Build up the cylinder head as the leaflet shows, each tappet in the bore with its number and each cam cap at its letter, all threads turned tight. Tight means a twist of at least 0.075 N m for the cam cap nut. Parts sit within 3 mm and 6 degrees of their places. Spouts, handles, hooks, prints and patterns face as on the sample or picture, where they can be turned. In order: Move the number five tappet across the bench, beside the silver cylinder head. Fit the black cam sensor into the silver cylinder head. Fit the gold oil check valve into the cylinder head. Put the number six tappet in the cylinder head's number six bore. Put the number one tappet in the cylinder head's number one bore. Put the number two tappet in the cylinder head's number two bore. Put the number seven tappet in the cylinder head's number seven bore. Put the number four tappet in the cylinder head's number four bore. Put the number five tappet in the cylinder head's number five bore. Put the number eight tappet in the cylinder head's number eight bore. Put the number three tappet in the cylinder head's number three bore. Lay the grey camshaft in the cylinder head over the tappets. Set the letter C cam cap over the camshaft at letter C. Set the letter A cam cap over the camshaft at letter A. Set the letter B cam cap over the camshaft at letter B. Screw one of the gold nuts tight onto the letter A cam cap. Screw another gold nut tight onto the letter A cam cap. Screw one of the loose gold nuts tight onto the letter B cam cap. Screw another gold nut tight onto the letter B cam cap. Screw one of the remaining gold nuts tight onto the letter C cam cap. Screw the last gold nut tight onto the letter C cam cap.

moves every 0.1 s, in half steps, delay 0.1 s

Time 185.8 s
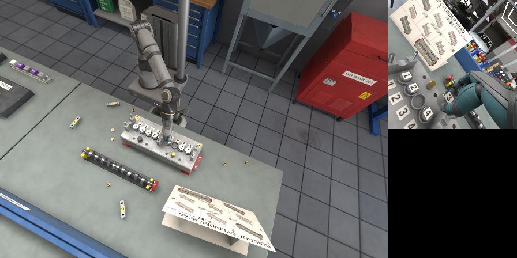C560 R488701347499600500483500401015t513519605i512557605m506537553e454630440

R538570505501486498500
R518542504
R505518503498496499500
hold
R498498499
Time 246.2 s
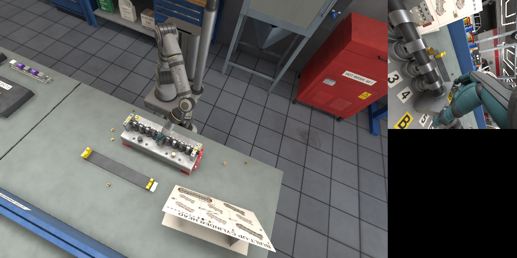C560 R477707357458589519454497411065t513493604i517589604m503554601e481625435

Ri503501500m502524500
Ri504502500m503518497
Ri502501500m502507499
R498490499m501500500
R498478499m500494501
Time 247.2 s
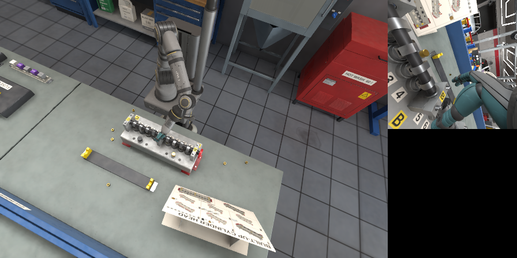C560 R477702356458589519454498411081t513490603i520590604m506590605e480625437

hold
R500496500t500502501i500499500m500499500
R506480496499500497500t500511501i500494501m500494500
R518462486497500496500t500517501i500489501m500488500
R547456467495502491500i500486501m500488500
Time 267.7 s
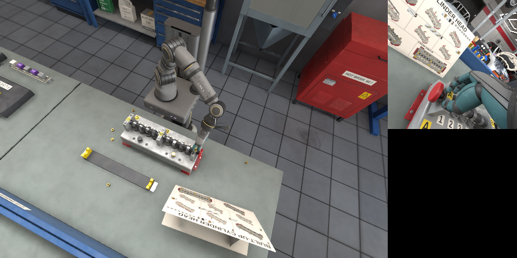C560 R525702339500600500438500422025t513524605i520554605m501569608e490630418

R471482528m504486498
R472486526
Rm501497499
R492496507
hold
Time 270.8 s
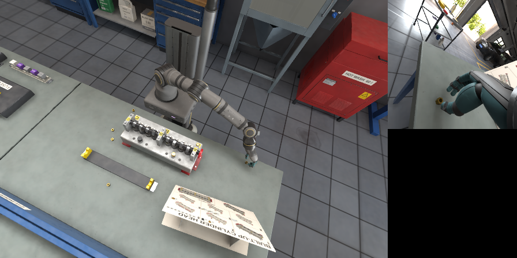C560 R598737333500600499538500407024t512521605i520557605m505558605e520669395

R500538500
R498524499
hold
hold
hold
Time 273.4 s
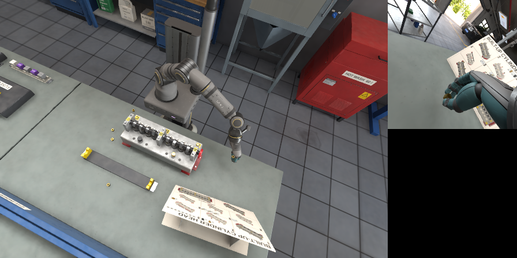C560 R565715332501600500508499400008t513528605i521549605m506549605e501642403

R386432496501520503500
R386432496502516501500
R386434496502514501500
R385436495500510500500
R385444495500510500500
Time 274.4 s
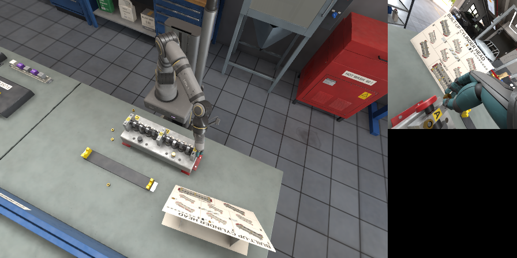C560 R519698330500600500492500400008t513528605i521549605m506549605e483628422

hold
hold
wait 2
R497504501
R496508503
R496512503
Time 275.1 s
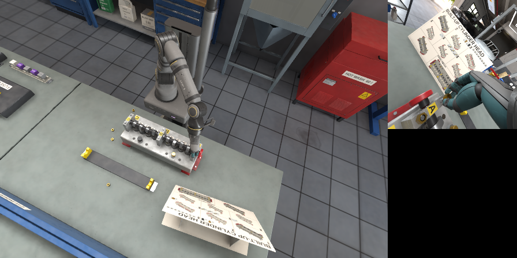C560 R517700330500600500492500400008t513528605i521549605m506549605e482628423

R497512501
R498512499
R498512499
hold
hold
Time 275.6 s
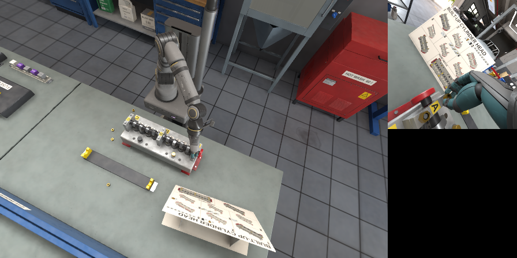C560 R517703330500600500492500400008t513528605i521549605m506549605e482628422

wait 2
Rt500502500i499498500m500499500
R497500501500502500500t501500500i500499500m500499500
Rt500499500i500501500m500501500
R494500499500500500500t500498500i500502500m500502500
R474500499500492500500t500498500i500503500m500503500
R455500496500486500500t500497500i500503500m500503500
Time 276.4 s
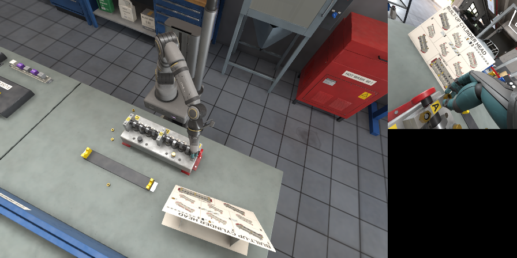C560 R517703330500600500491500400012t513527605i521550606m506551606e482628422

R471500482i500503500m500503500
R508498470i500503500
R549500477
R566500496
R555498524
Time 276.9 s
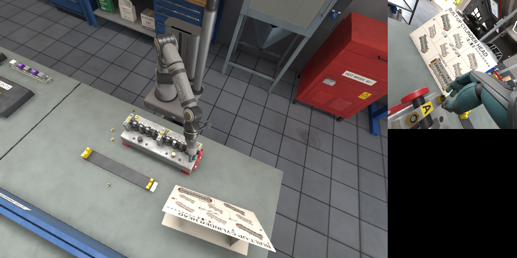C560 R516704327500600501497501400021t506521605i521555606m506554606e482629419

R533498542t510505500
R484500543t506505499i499500499
R447498532t501502500
R430500502
R432502476t499500500m498494498
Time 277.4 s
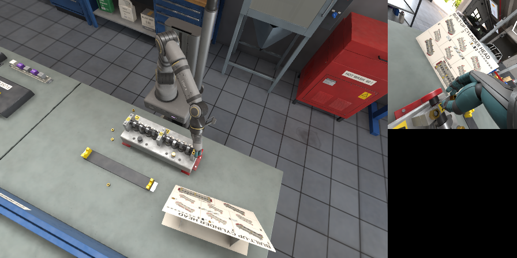C560 R518703333500600500498500400022t514524605i520555605m507562608e482627425

R465502461i499497500m498492497
R510500456500500500500i499495500m499498499
R551500472i500498500
R567500495
R555498524
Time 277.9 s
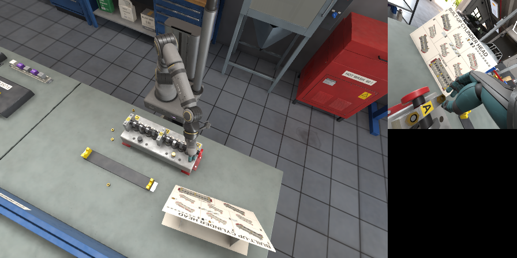C560 R516704327500600501497501400020t506522604i520554605m505554605e483629419

R533498542t511504500i500501500m501501500
R484500543
R445498531t502502500
R430500502t499500500
R433502477m498494499
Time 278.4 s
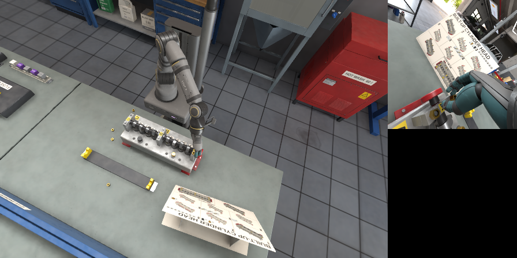C560 R518703333500600499498499400022t514524604i520555605m507562607e482627425

R468502460m498492498
R512500457i499496499m499498500
R550500471
R564498495
R555498524t503502500
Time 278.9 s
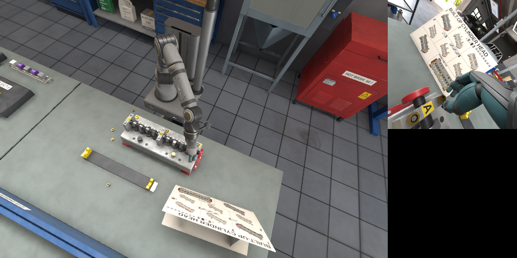C560 R515704327500600500497500400020t510522604i520555605m505554605e482629420

R533498542t510505500
R484500543t507506500
R445498531t502502500
R430500502
R433502479t499499500
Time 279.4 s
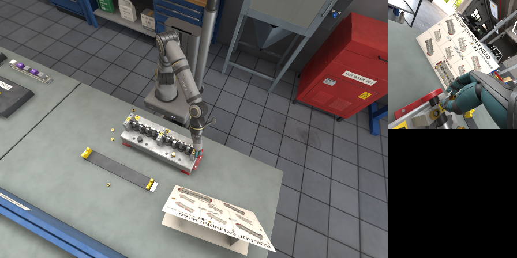C560 R518704333500600499498499400021t514525604i520555605m506562607e482627425

R467502462m500493498
R510500456m500498499
R550500471i500499500
R567500495m500501500
R555498524
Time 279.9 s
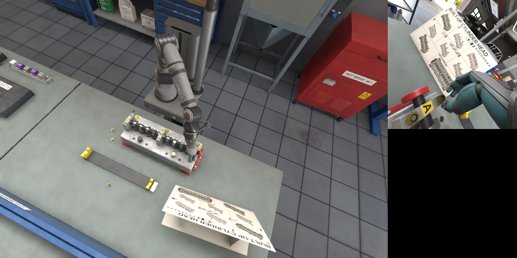C560 R516704327500600501497501400021t507521604i520555605m505554605e483629419

R533498542t510505500
R484500543
R445498531t501502500
R430498502
R431502478m499494498
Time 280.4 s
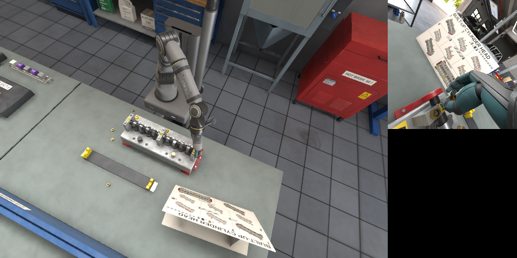C560 R518704333500600499498499400022t513524604i520555605m506562607e482627425

R468502460m499492498
R512500457i499496499m500498500
R551500472
R564500495
R555498524
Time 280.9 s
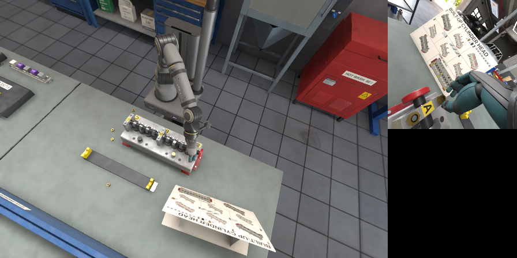C560 R516704327499600501497501400020t507522605i520554605m505554605e483629419

R534498541t510505500
R485500541
R445498531t502501500
R430500502t499500500
R433502479t499500500
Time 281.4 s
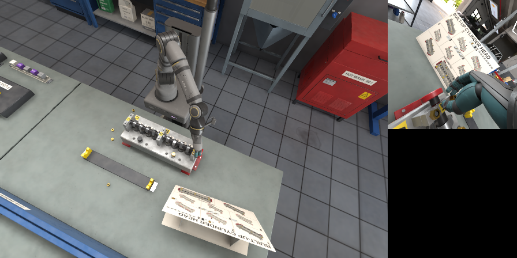C560 R518704333500600499498499400022t513524605i520554605m507562607e482627425

R467502462m499492498
R510500456m500498499
R550500471
R565500494m500501500
R554498526
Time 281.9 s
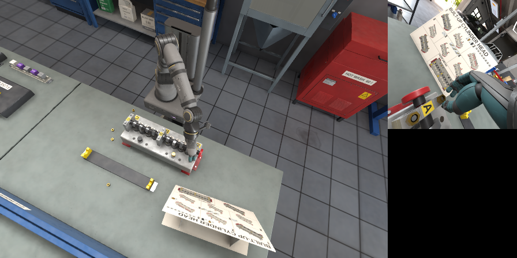C560 R515704327500600500497500400019t510523605i520554605m506554605e483629420

R535498543t511504500
R484500543t508506499
R446498529t502502500
R430498502
R429502481t499499500
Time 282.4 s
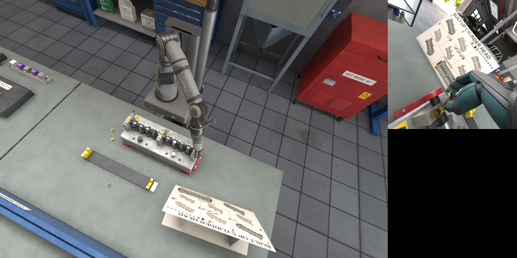C560 R518704333500600500498500400021t514525604i520555605m507562607e482627425

R449502477m499492498
Rm500498499
Rt499500500
Rm500501500
hold
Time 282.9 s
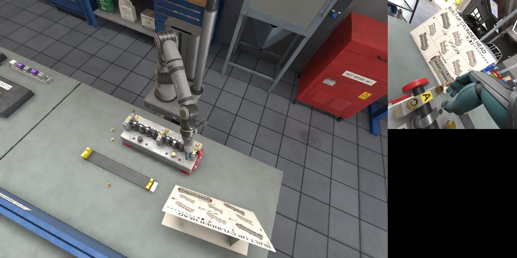C560 R510704330500600500498500400018t513524604i520554605m505554605e481627424

R501498498
R515498483
R534498470
R556500476
R566500496
R554500526
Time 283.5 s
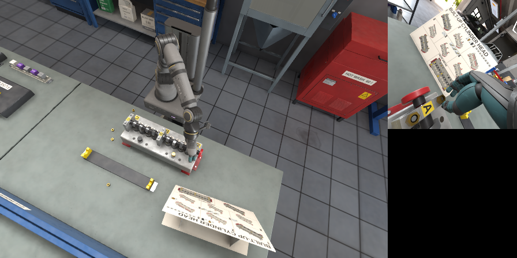C560 R516704327499600500497500400021t506521604i520554605m505555605e483629419

R533498542t511505500
R484500543
R445498531t502502500
R430500502
R433502479
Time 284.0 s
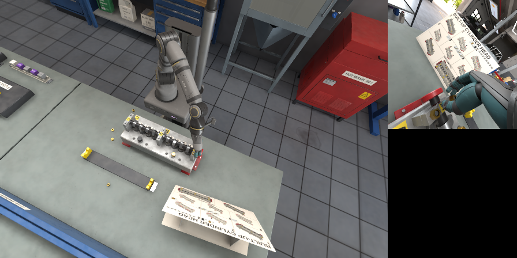C560 R518704333500600499498499400022t514524604i520555605m507562607e482627425

R467502462m499492498
R510500456m500498500
R550500471
R567498495
R555498524
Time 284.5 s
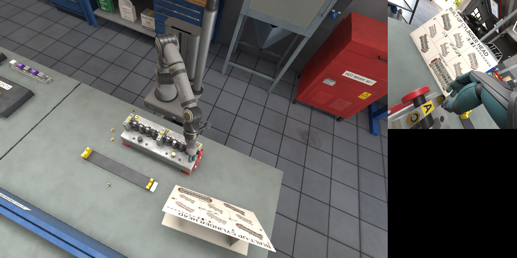C560 R516704327500600501497501400020t507522604i520554605m505554605e484629419

R535498542t510504500
R484500543
R445498531t501501500
R430498502
R431502478
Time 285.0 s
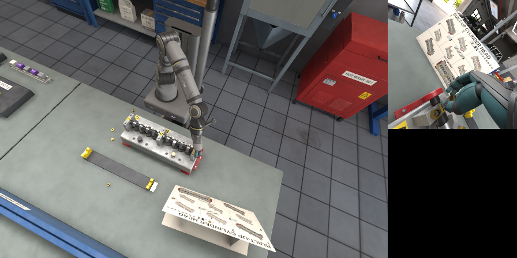C560 R520704333500600499498499400021t513524604i520554605m507560607e483627424

R465502461m499492497
R510500456m500498499
R552500470
R567500495
R562498523
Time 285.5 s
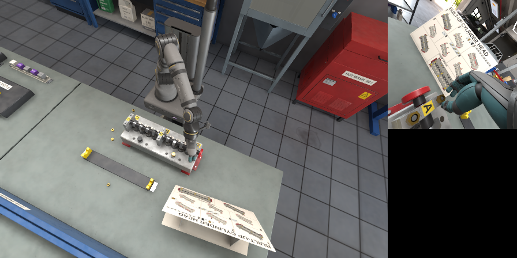C560 R515704327500600500497500400020t510521605i520554605m506554605e483629420

R549496541t510506499
R520496541t505505499
R501496534t501502500
R489498519
R483500512t499500500
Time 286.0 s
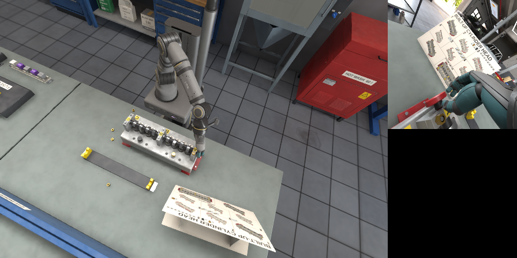C560 R524704334500600500497500400017t513524604i520554605m506554605e484628423

R477500502
R475500497
R477500493t500499500
R476500491
R473500487m499502501
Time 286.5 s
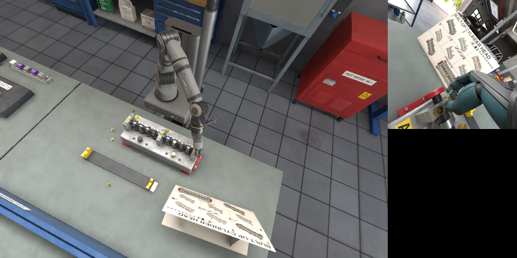C560 R521704334500600500498500400017t513524604i520554605m507553604e484627425

R472500484m499503501
R475502483m498505502
R474500481m498508502
R474500481m497510503
R475500479m497512504
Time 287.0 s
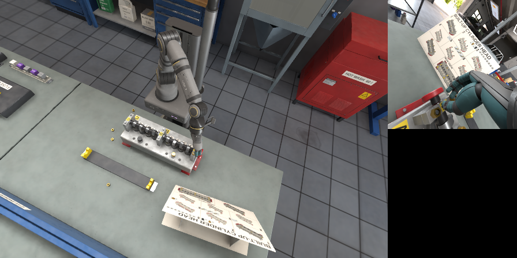C560 R521704333501600500499500400015t513524604i520554605m506548603e484628423

Rm497514505
Rm498516505
R471500486m497519506
Rm497521506
Rm497522506
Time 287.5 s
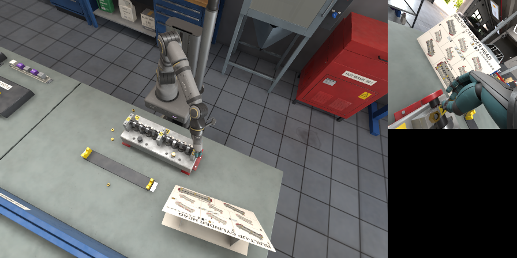C560 R521704332501600500499500400014t513524604i520554605m505546602e484628423

Rm496524506
R474502485m496526506
R487504481m496527506
R506502483m498514502
R524490496m503491498
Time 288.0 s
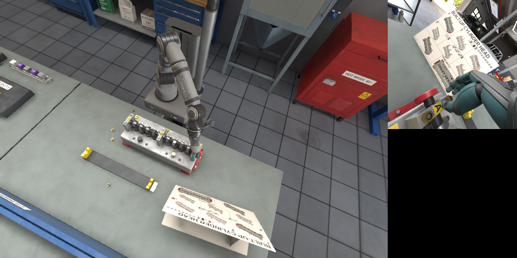C560 R518704329500600500497500400026t513524604i520554605m502571608e484629421

R510482503m503484497
R486478506m503486497
R468478507m501493499
R459482507
R463488507m500499500
